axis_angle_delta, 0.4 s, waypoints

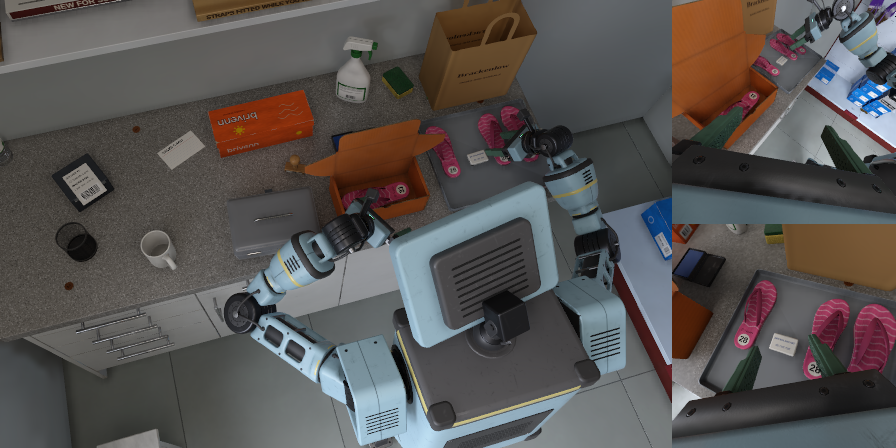R 602 -353 118, 53 34 -78, 54 -84 0, 66. L 391 76 295, 33 -70 -64, -88 -46 5, 110. Base. Camera -140 418 1638, 37 -14 -92, -27 -96 4

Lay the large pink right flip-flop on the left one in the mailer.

right position: 4.3 -14.5 -2.5; rotation: 0.04 -0.05 -1.00 27.6
left position: 0.0 0.0 0.0
base: 0.0 0.0 0.0
